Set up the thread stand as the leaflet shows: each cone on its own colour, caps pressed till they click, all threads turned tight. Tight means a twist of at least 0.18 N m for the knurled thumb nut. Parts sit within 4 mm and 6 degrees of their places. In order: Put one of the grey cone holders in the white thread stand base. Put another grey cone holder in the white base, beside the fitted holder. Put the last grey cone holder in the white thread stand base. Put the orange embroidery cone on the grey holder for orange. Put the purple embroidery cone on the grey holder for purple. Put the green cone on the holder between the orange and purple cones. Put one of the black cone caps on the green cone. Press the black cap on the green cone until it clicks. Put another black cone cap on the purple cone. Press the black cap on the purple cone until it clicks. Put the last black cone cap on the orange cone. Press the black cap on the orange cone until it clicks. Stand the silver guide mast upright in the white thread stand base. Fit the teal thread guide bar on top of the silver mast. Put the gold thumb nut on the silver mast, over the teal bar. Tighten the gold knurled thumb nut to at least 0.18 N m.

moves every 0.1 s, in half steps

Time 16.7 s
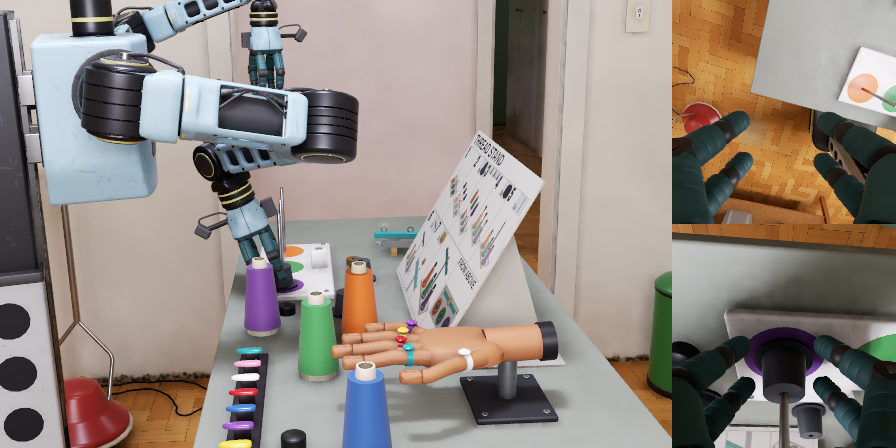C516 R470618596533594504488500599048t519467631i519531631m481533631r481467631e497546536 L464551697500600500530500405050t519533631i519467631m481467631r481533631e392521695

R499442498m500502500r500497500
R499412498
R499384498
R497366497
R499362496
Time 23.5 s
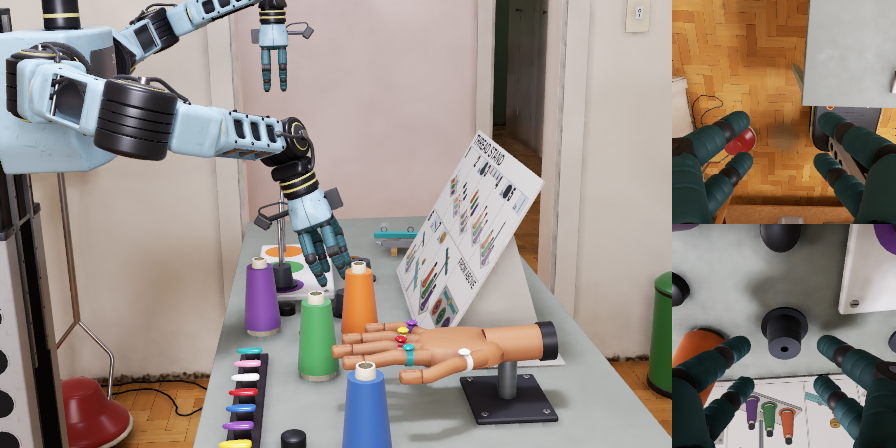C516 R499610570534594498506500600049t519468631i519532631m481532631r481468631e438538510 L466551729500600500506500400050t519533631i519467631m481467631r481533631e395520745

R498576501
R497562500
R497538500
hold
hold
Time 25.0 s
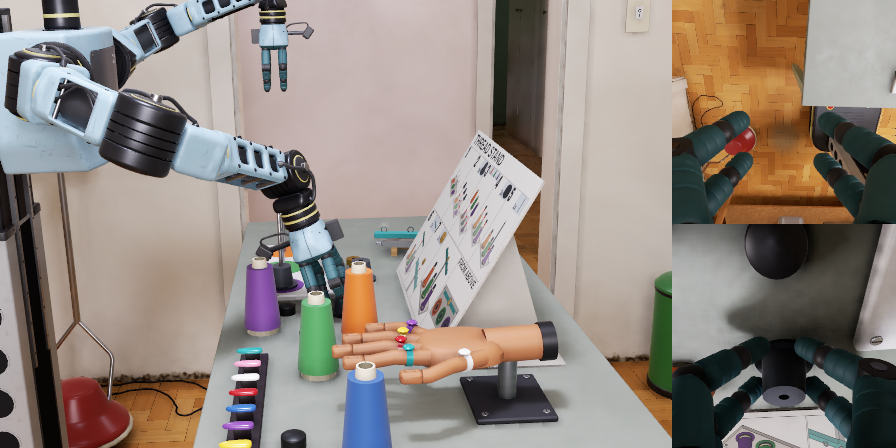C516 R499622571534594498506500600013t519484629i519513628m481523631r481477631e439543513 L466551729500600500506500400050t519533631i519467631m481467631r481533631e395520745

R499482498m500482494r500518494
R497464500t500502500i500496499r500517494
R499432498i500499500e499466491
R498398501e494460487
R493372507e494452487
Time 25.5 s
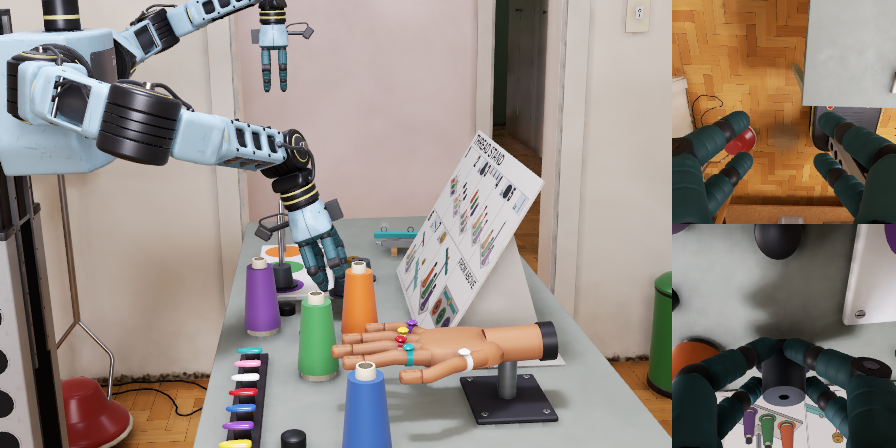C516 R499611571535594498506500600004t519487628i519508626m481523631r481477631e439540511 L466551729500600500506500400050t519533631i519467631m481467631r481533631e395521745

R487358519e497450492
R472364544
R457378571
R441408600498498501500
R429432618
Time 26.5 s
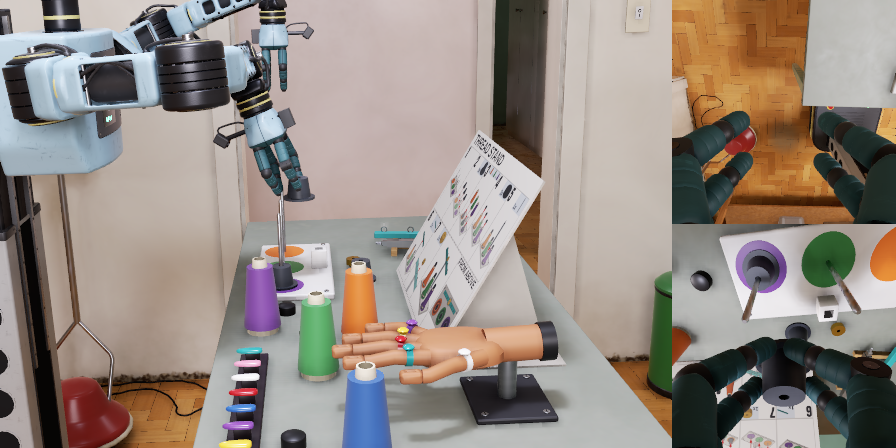C516 R479581606534594498505501600004t519487628i519508626m481523631r481477631e453527531 L466551729500600500506500400050t519533631i519467631m481467631r481533631e395521745

R428486617
R446504587
R465520551
R482522523
hold
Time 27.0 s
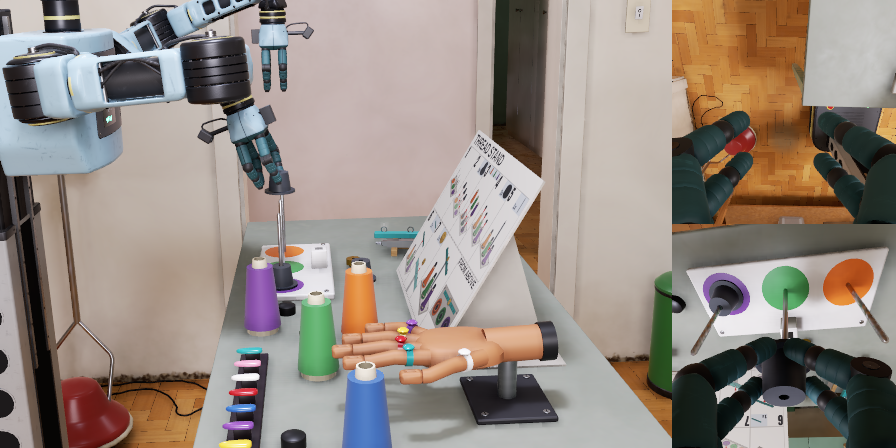C516 R469582622534594498505501600004t519487628i519508626m481523631r481477631e459526547 L466551729500600500506500400050t519533631i519467631m481467631r481533631e395521745

L498498497
R497500500502500499500
hold
hold
hold
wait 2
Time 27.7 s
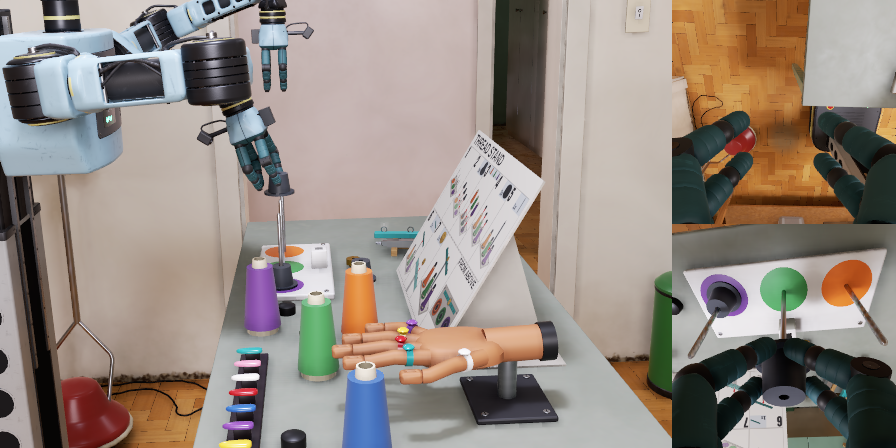C516 R469583622534594498505500600004t519487628i519508626m481523631r481477631e459527548 L466551729500600500506500400050t519533631i519467631m481467631r481533631e395521745

hold
R499500498
hold
R500508497
R499518496
R499536496
R499554496502500499500
R500580497
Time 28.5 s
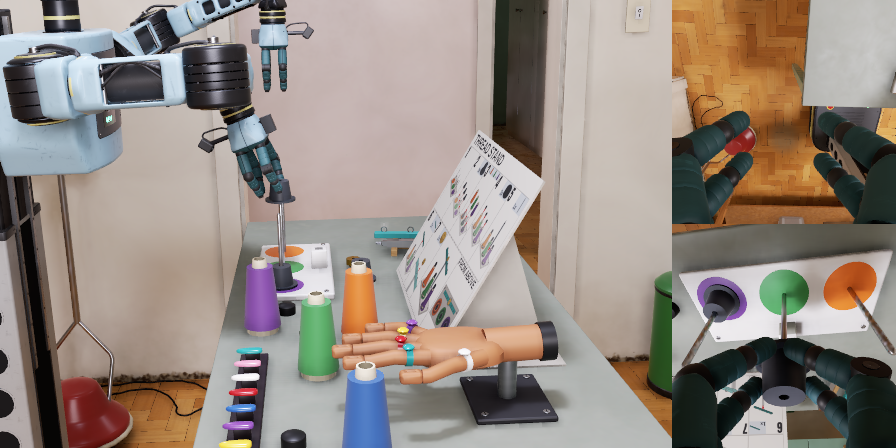C516 R469587622534594498505500600004t519487628i519508626m481523631r481477631e459529547 L466551729500600500506500400050t519533631i519467631m481467631r481533631e395521745

R499602498
R498618497e501552512
R498624497
R498614497
R498594497
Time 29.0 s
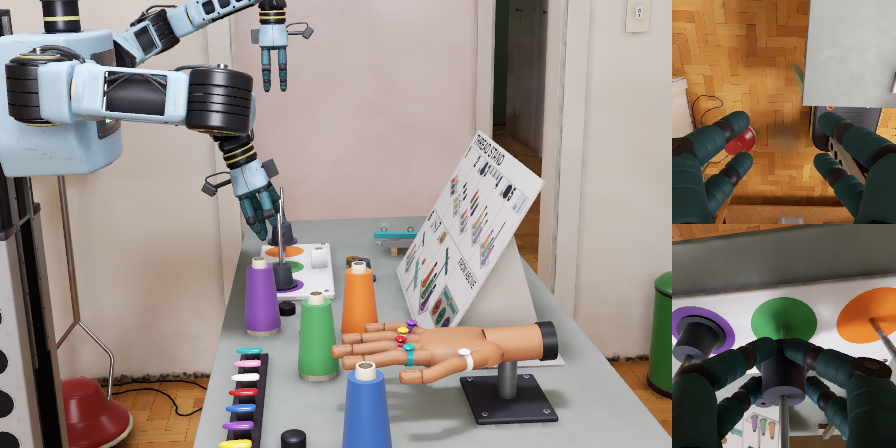C516 R469609622534594498505500600004t519487628i519508626m481523631r481477631e459539549 L466551729500600500506500400050t519533631i519467631m481467631r481533631e395521745

R498570497
R498548497
R499530498
hold
hold
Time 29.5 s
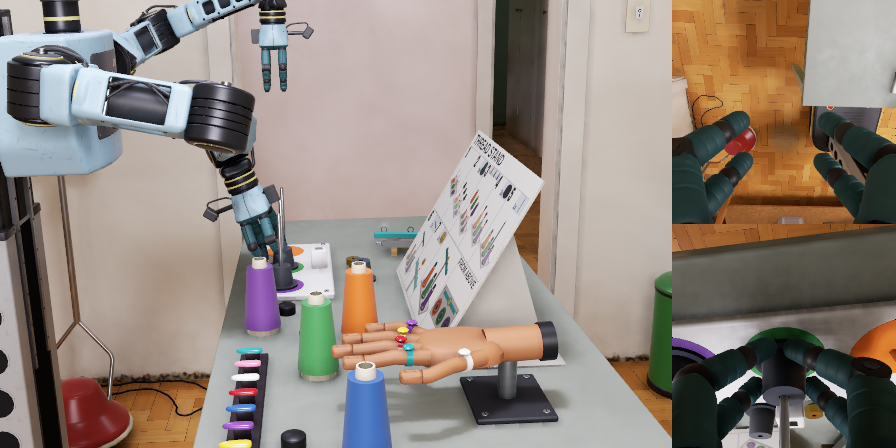C516 R469619622534594499505500600004t519487628i519508626m481523631r481477631e459544550 L466551729500600500506500400050t519533631i519467631m481467631r481533631e395521745

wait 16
Ri500501500m500483494
R499498498t500495501i500507502m500489497r500511497
Rt500486503i500518505m500502500r500498500
R499494498t500480503i500524505m500510500r500490500
R499486498t500484502i500521503m500511500r500489500
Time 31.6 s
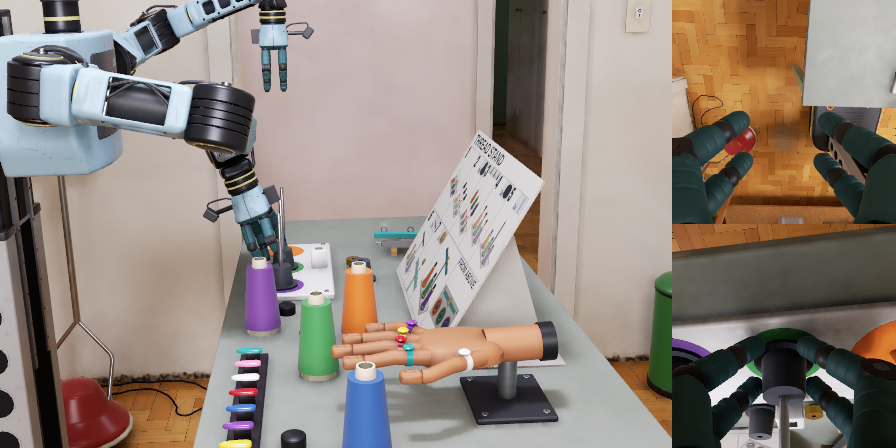C516 R469619622534594499505500600030t519475631i519521630m481525631r481474631e459544550 L466551729500600500506500400050t519533631i519467631m481467631r481533631e395521745

R499474498i500513501m500510500r500490500
R498446497m500505500r500495500
R500418497
R515394494e502442479
R537388486
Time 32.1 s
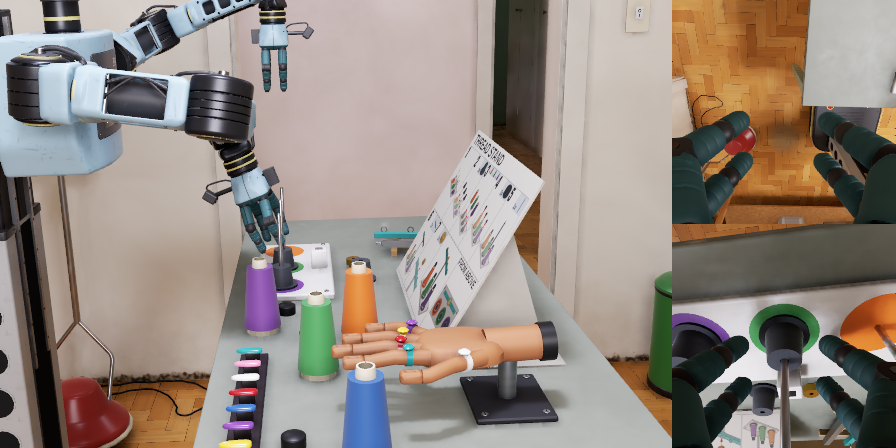C516 R470608622534594499505499600051t519466631i519534631m481534631r481466631e459539548 L466551729500600500506500400050t519533631i519467631m481467631r481533631e395521745

R569416476
R597456468498500501500
R617498462
R627524458
R621540459
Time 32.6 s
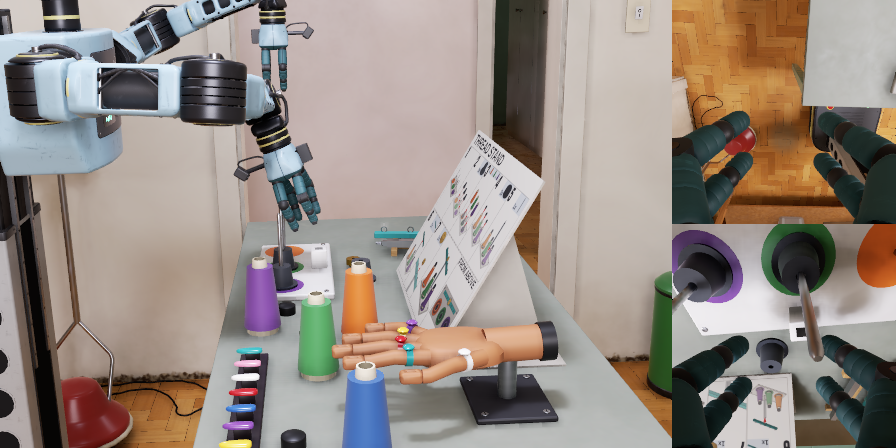C516 R488600617533594498505500600051t519466631i519534631m481534631r481466631e458534543 L466551729500600500506500400050t519533631i519467631m481467631r481533631e395521745

R610542462
R587536468e501514504
R562526476
R536516485
hold
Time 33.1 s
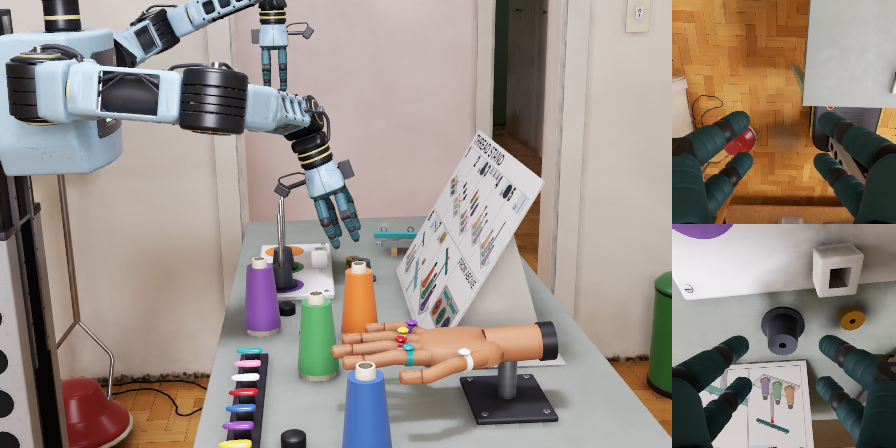C516 R504606611534594498505500600051t519466631i519534631m481534631r481466631e458537543 L466551729500600500506500400050t519533631i519467631m481467631r481533631e395521745

R507502495
hold
hold
hold
R499514498t500501500i500499500m500499500r500501500
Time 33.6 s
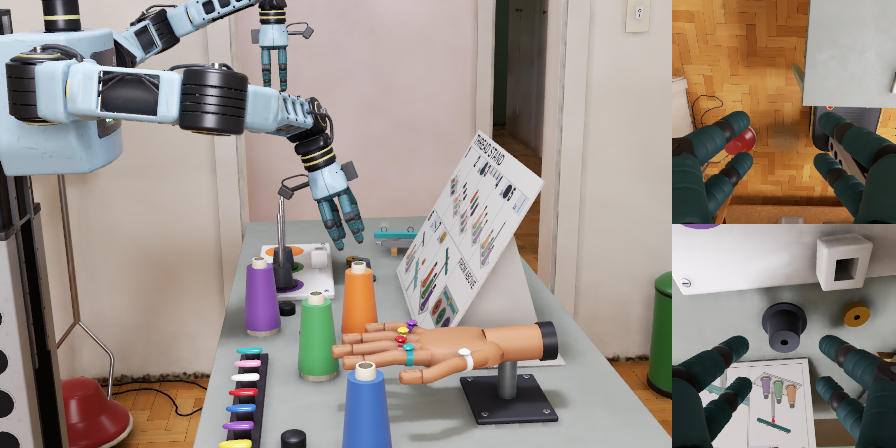C516 R505606611534594498505500600051t519466631i519534631m481534631r481466631e458537543 L466551729500600500506500400050t519533631i519467631m481467631r481533631e395521745

R499530498t500505499i500493499m500493499r500507499
R499558498t500501500i500499500m500499500r500501500
R499576498r500501500
R497576500m500502501
R497562500
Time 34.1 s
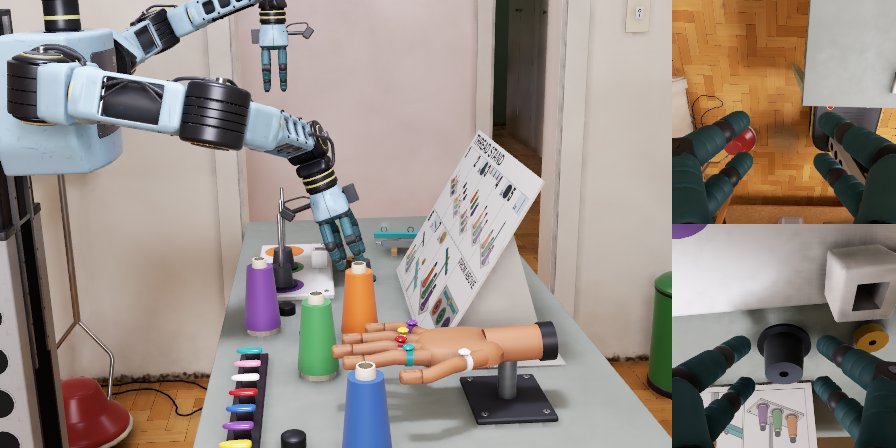C516 R506618611534594498505500600048t519468631i519532631m481533631r481468631e458542545 L466551729500600500506500400050t519533631i519467631m481467631r481533631e395521745

R497538500
hold
hold
R498502497
hold
hold
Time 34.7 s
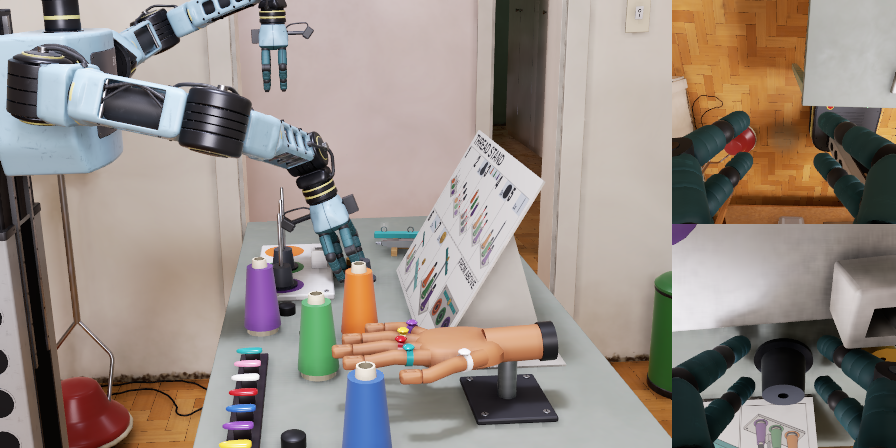C516 R505622611534594498505500600049t519468631i519532631m481533631r481468631e457545546 L466551729500600500506500400050t519533631i519467631m481467631r481533631e395521745

R499500498t500506500i500494500m500494500r500506501
R499502498t500512500i500488500m500488500r500512501
Rt500512500i500488500m500487500r500512500
R499502498t500511500i500488500m500487500r500511500
Rt500501499i500497499m500495498r500504498
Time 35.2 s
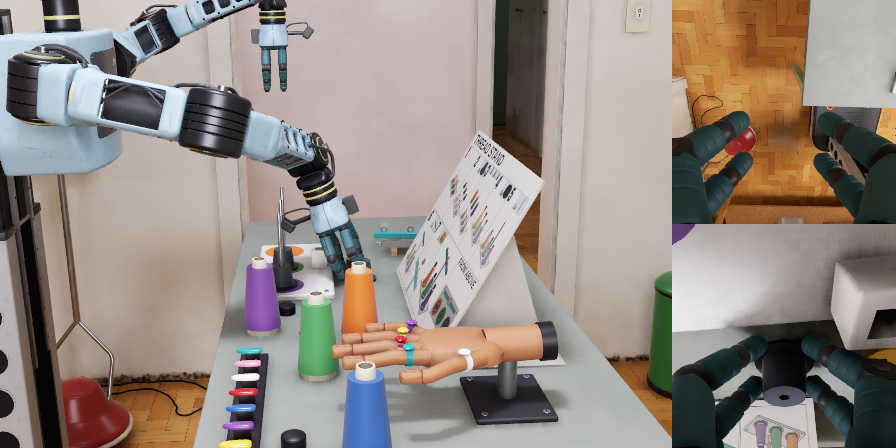C516 R506622611534594498505500600022t519481631i519520631m481524632r481476632e457545546 L466551729500600500506500400050t519533631i519467631m481467631r481533631e395521745

R499500498t500503498i500494497m500490496r500511496
R499498498t500506496i500489495m500483493r500518493
R499494498t500507497i500488495m500482493r500519493
R498482497i500492497r500518494
R496468498m500483494
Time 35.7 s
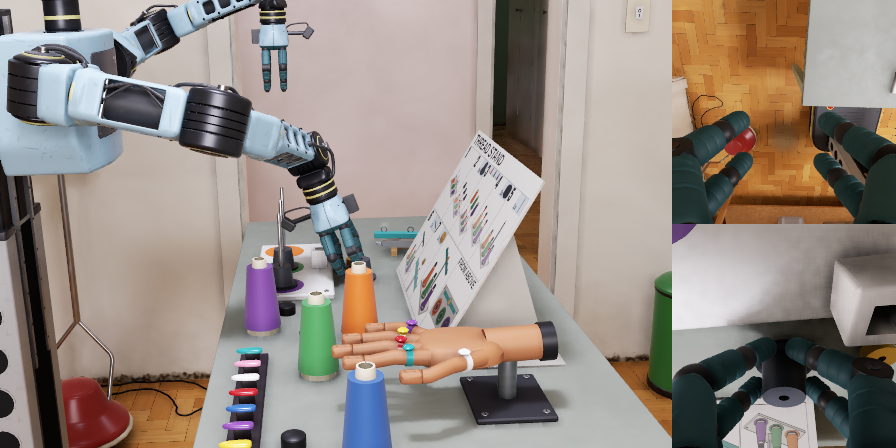C516 R506621611534594498505500600005t519487628i519508626m481523631r481477631e457545546 L466551729500600500506500400050t519533631i519467631m481467631r481533631e395521745

R496438498e503466490
R497410500e502454486
R494382502e502442486
R487368509e504436492
R471366525
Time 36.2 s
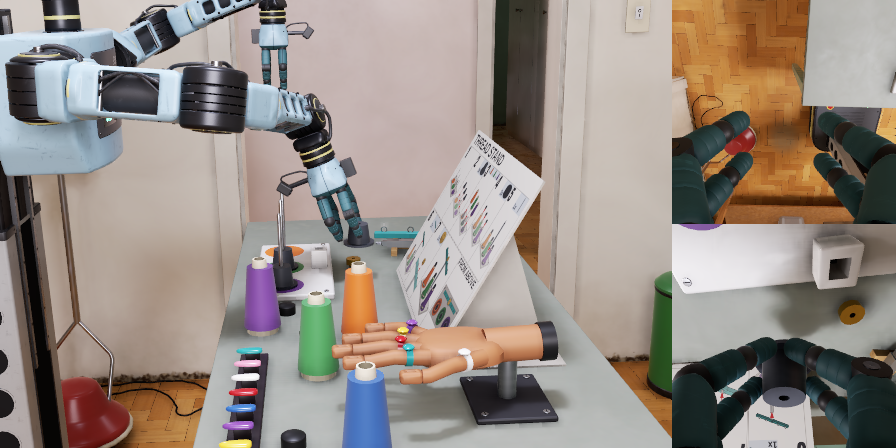C516 R505602612534594499505500600004t519487627i519508626m481523631r481477631e458536543 L466551729500600500506500400050t519533631i519467631m481467631r481533631e395521745

R452376543
R430398564
R411422579
R401442592
R394456596
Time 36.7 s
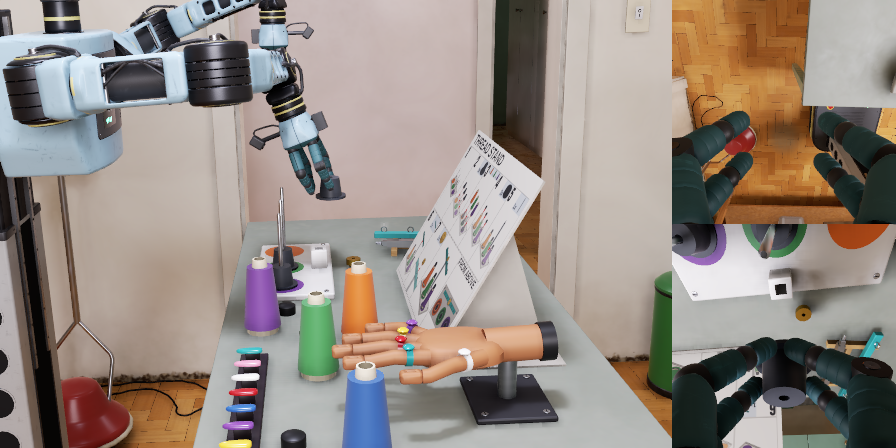C516 R493586623534594498505500600004t519487627i519508626m481523631r481477631e459528550 L466551729500600500506500400050t519533631i519467631m481467631r481533631e395521745

R394464599
R392468597e501478595
R397476594
R406486583
R432506560
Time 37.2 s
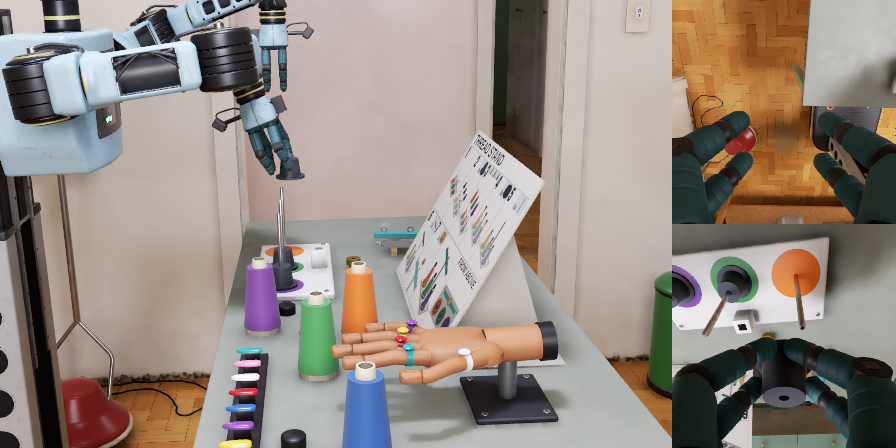C516 R472580644534594498505500600004t519487627i519508626m481523631r481477631e459524567 L466551730500600500506500400050t519533631i519467631m481467631r481533631e395521745

R458520534
R480520514
hold
hold
R497502500
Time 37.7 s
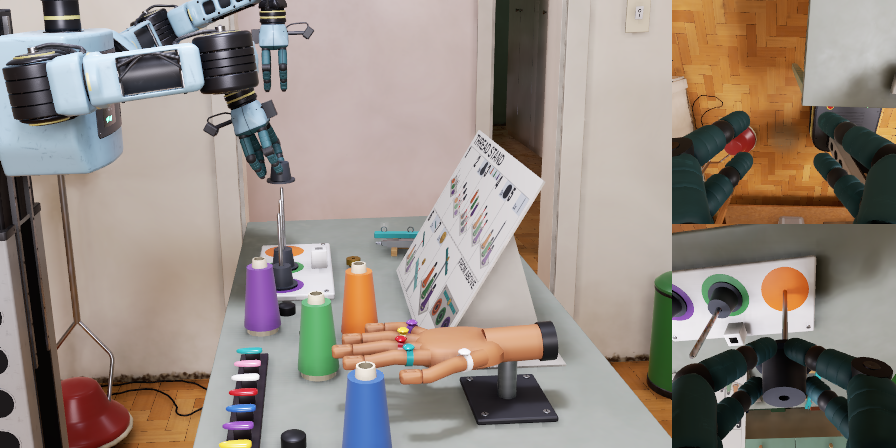C516 R468583647534594498505500600004t519487627i519508626m481523631r481477631e459526572 L466551729500600500506500400050t519533631i519467631m481467631r481533631e395521745

R497500500
hold
hold
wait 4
R500510497
R500522497499500498500
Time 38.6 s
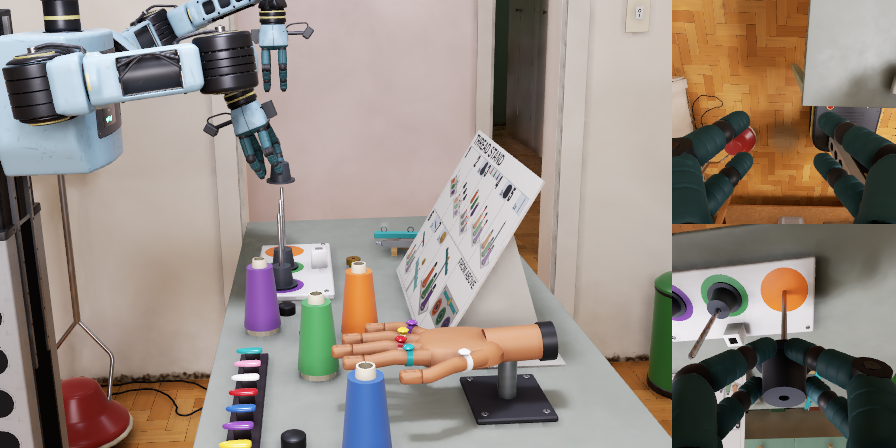C516 R468583647534594498505500600004t519487627i519508626m481523631r481477631e459526572 L466551729500600500506500400050t519533631i519467631m481467631r481533631e395521745

R500542497
R499558498
R499584498
R498604497
R498620497
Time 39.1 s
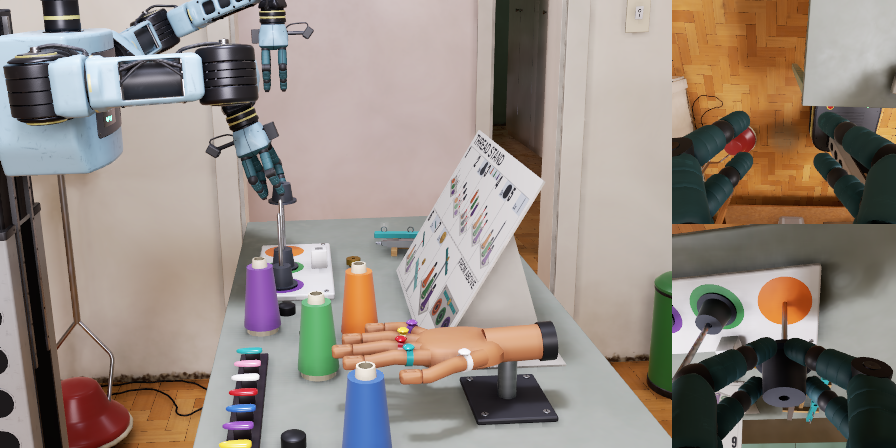C516 R468596647534594497505501600004t519488627i519508626m481523631r481477631e459532573 L466551729500600500506500400050t519533631i519467631m481467631r481533631e395521745

R498622497e495556513
R498610497e493552515
R498590497e494540512
R498564497
R499544498
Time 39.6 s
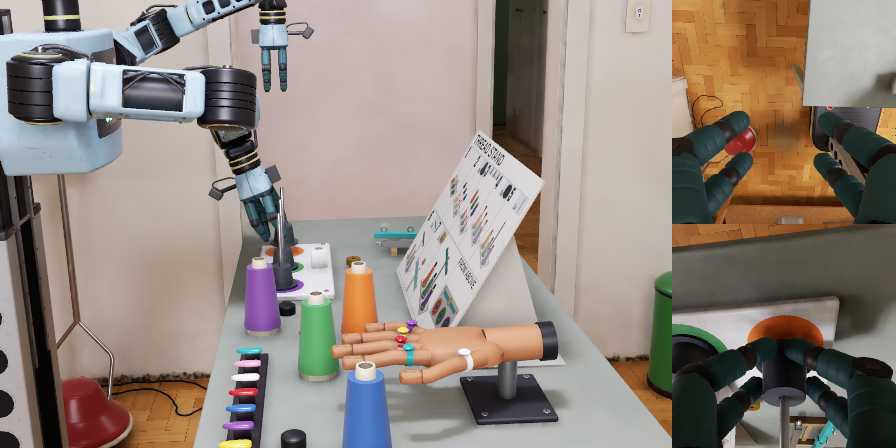C516 R468615647534594497505501600004t519488627i519508626m481523631r481477631e458541576 L466551729500600500506500400050t519533631i519467631m481467631r481533631e395521745

R499526498
hold
hold
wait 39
R499498498t500499500i500501500r500517494
Rt500494502i500507503m500490497r500510497
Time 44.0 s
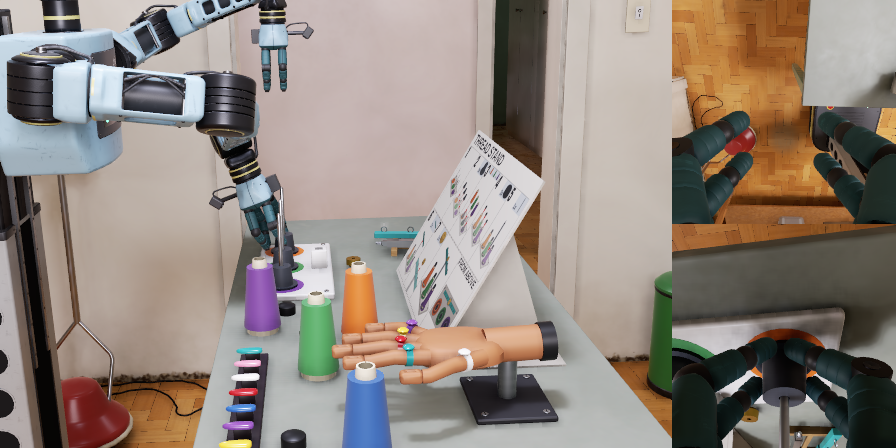C516 R468619647534594498505501600004t519487627i519508626m481523631r481477631e458543576 L466551729500600500506500400050t519533631i519467631m481467631r481533631e395521745

R499496498t500485504i500519505m500503500r500497500
R499494498t500480503i500524505m500510500r500490500
R498484497i500520503m500511500r500489500
R496472498
R496442498m500504500
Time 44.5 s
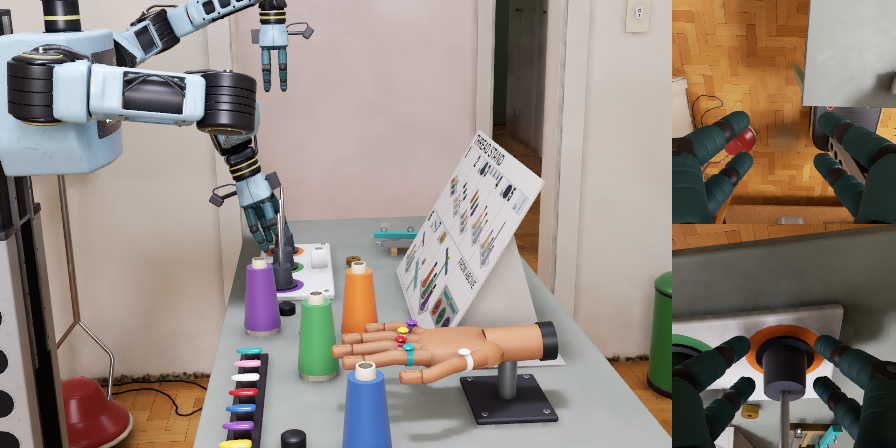C516 R468618647534594498505501600047t519468631i519530631m481532631r481468631e458542576 L466551729500600500506500400050t519533631i519467631m481467631r481533631e395521745

R499412498r500499500
R499384496501500502500
R504368488500500503500e507436478 Le500500500
R511368468500500507500e508436455
R520376442501500512500e507442434
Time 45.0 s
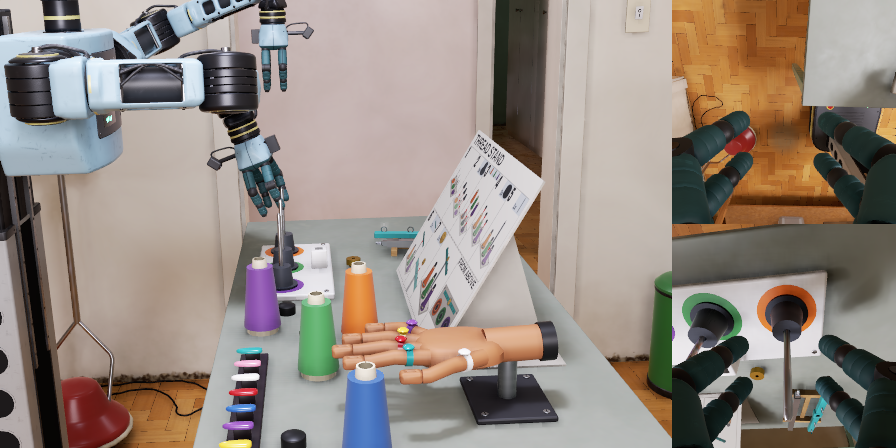C516 R469600646534594498505500600051t519466631i519534631m481534631r481466631e459532572 L466551729500600500506500400050t519533631i519467631m481467631r481533631e395521745

R533406411500500514500e506458403
R542436385500500514500
R549466368500502514500
R552482361500502514500
R554492357499502513500
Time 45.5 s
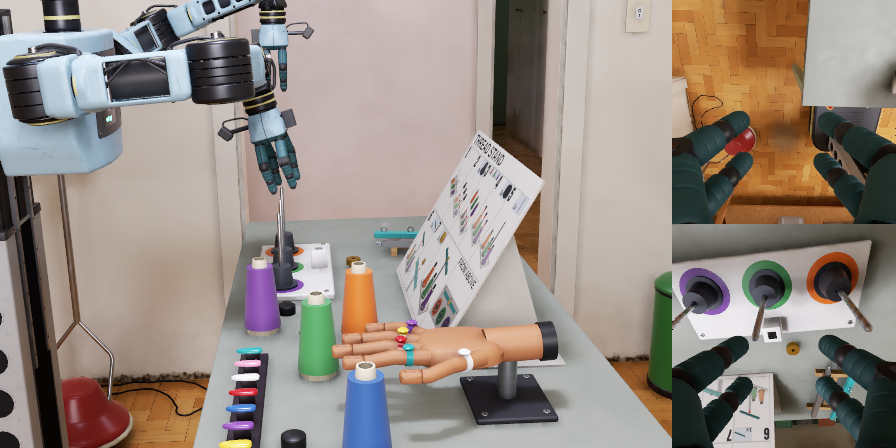C516 R476585628526597499505500600051t519466631i519534631m481534631r481466631e459527550 L466551729500600500506500400050t519533631i519467631m481467631r481533631e395521745

R554498357499500513500
R554500357499500513500e461506388
R553500356499500513500e454504393
R553500356499502513500e451504402
R553500356499502513500e451504417
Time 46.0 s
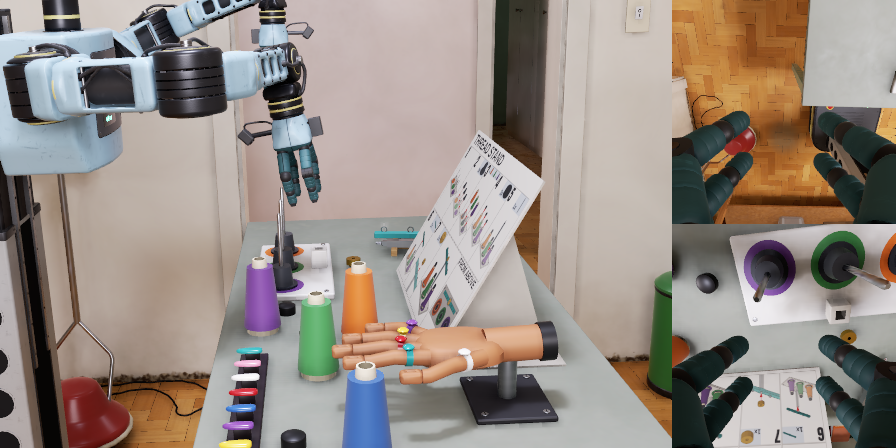C516 R487584599516599500505499600051t519466631i519534631m481534631r481466631e452529527 L466551729500600500506500400050t519533631i519467631m481467631r481533631e395521745

R554500357499500513500e451502427
R554500357501500512500
R554498357501500512500
R552498358501500512500
R552498358501500512500
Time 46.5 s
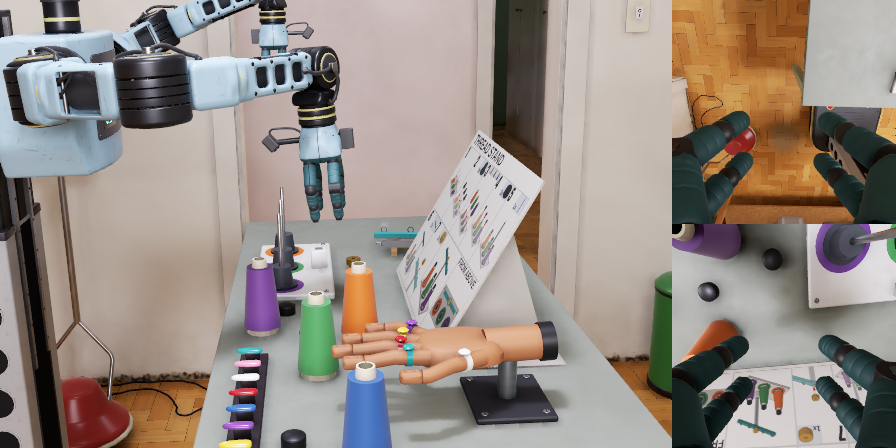C516 R497584574509600500505499600051t519466631i519534631m481534631r481466631e442530514 L466551729500600500506500400050t519533631i519467631m481467631r481533631e395521745

R552500361500500510500
R549506368500502510500
R542516383500502510500e497504495
R531526415499502508500e500506500
R518530449e506504505
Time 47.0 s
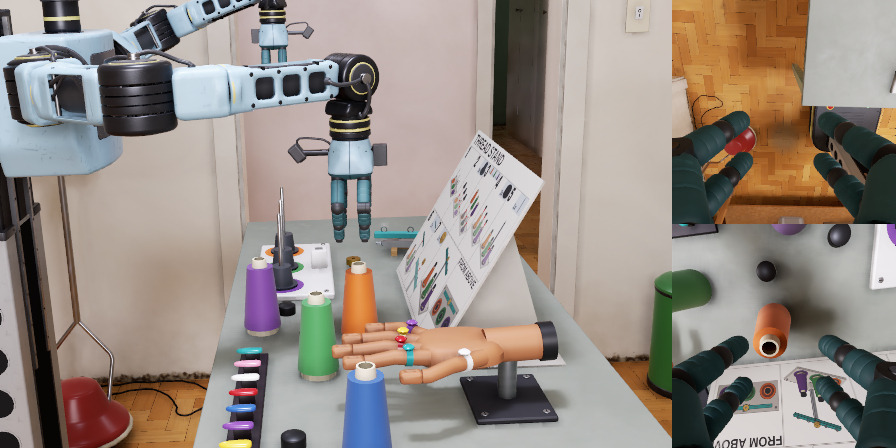C516 R507586547501600501506499600051t519466631i519534631m481534631r481466631e439531511 L466551729500600500506500400050t519533631i519467631m481467631r481533631e395521745

R507526478
hold
hold
hold
hold
hold
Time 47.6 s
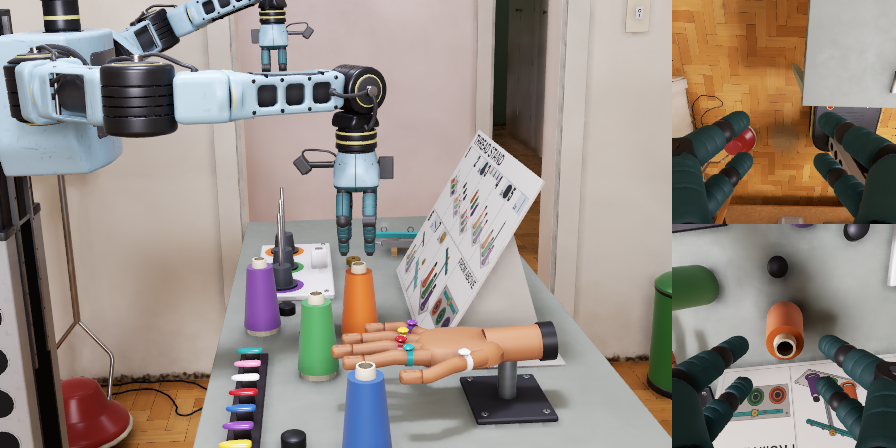C516 R508589545500600500506500600051t519466631i519534631m481534631r481466631e439532511 L466551729500600500506500400050t519533631i519467631m481467631r481533631e395521745

hold
hold
R498498501
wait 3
R499514498t500501500i500499500m500499500r500501500
R499530498500498500500t500504499i500493499m500493499r500507499
R500558500t500501500i500499500m500499500r500501500
R500576500t500505500i500492499m500492499r500508499
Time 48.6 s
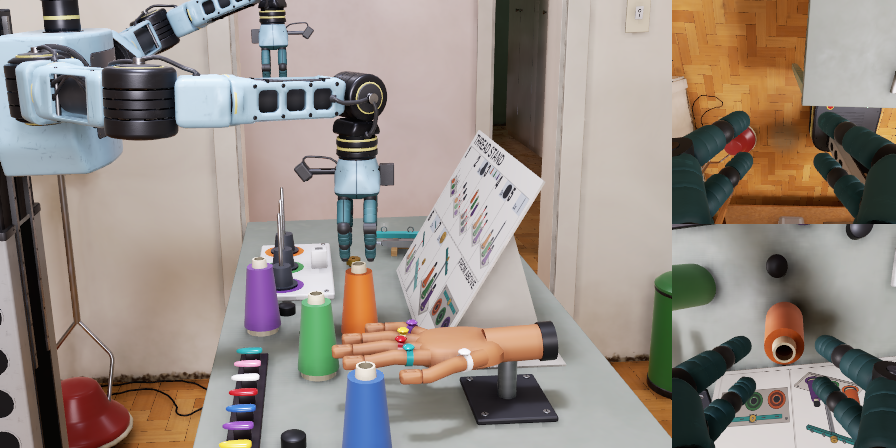C516 R508592545500600500505500600047t519468630i519531631m481531631r481469631e440533512 L466551729500600500506500400050t519533631i519467631m481467631r481533631e395521745

R498576501t500499501i500502501m500502501r500498501
R497562500i500502500
R497538500
Rr500498500
R497506500
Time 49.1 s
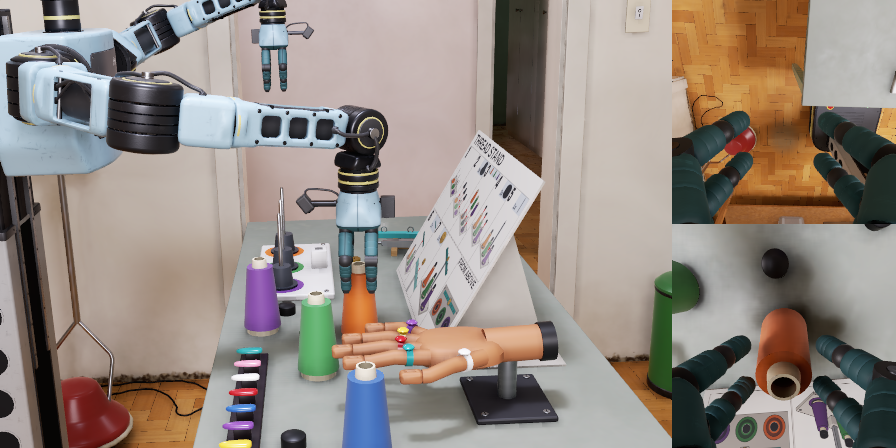C516 R509604545500600500505500600048t519468631i519532631m481532631r481468631e440537512 L466551729500600500506500400050t519533631i519467631m481467631r481533631e395521745

hold
hold
hold
Rt500512500i500488500m500488500r500512500
hold
Rt500513500i500488500m500487500r500512500
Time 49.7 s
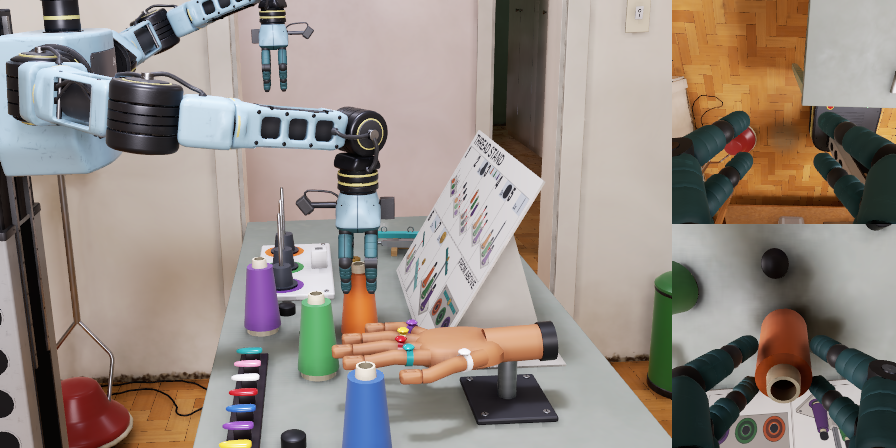C516 R509604545500600500505500600033t519476632i519525631m481525632r481475631e440537512 L466551729500600500506500400050t519533631i519467631m481467631r481533631e395521745

Rt500503499i500497499m500496499r500504499
Rt500506498i500491497m500490497r500509497
Rt500509496i500486495m500486494r500514495
R497492500m500486495r500513496
R498478501m500488496
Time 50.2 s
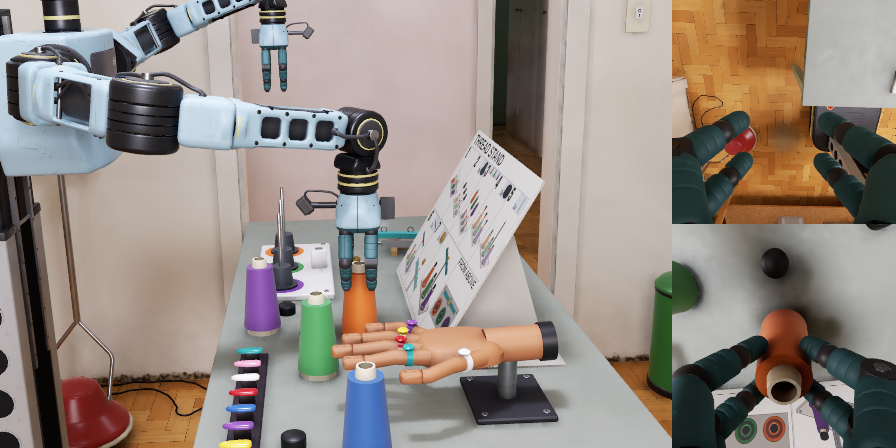C516 R509604545500600500505500600022t519481630i519519630m481519630r481481630e440537512 L466551729500600500506500400050t519533631i519467631m481467631r481533631e395521745

R493458515
R485436535
R474426564e509472506
R465424593t500509497i500487495m500486495r500513495e517470517
R458428615t500510497i500485495m500484494r500515495e527470528
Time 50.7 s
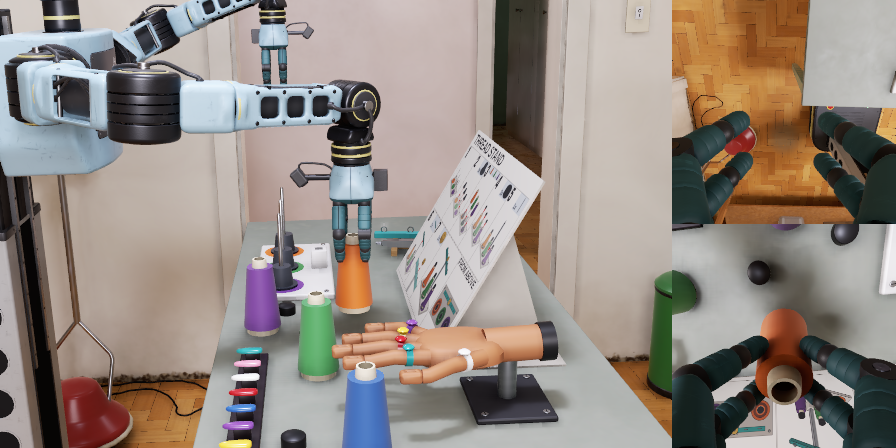C516 R506594553500600500505500600022t519481630i519519630m481519630r481481630e441533513 L466551729500600500506500400050t519533631i519467631m481467631r481533631e395521745

R454432625498500501500t500511497i500483494m500483494r500516494
R451434629
R451436629500500500500r500516494
R450436630t499511496m500483493
R451436629e540470565
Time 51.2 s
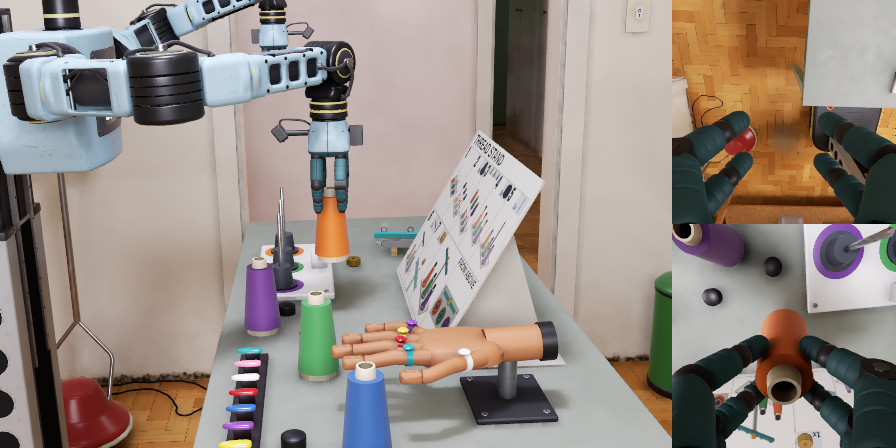C516 R497581578500600499505501600021t519482630i519519630m481518630r481482630e447529520 L466551729500600500506500400050t519533631i519467631m481467631r481533631e395520745

R450436630e539468570
R450436630e539464580
R450436630
R451436629
R451436629
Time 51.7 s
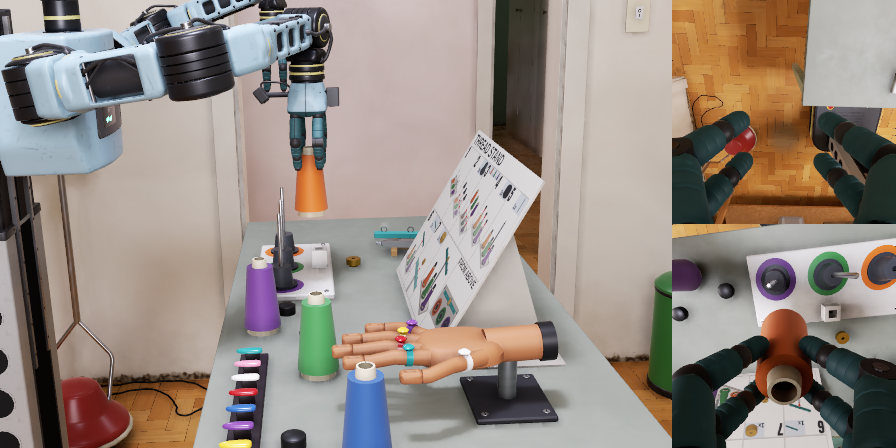C516 R488569603500600499505501600021t519482630i519519630m481518630r481482630e455522535 L466551729500600500506500400050t519533631i519467631m481467631r481533631e395521745

R451436629
R450436630e516460613
R450436630
R450442630
R449456633502500499500
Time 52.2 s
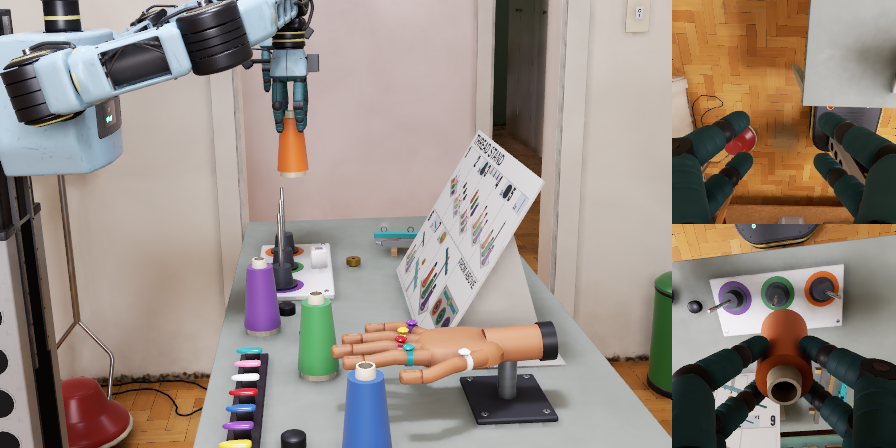C516 R480557629499600499505501600021t519482630i519519630m481518630r481482630e458515557 L466551730500600500506500400050t519533631i519467631m481467631r481533631e395521745

R453490618
R463536594
R475564562e500524552
R487568531e503526525
R492552510
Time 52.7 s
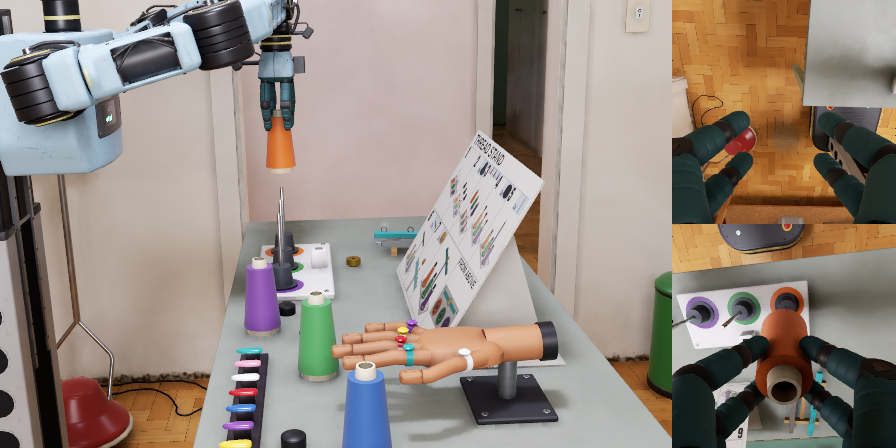C516 R473562647499600499505501600021t519482630i519519630m481518630r481482630e457516573 L466551730500600500506500400050t519533631i519467631m481467631r481533631e395521745

R496530501
hold
hold
hold
hold
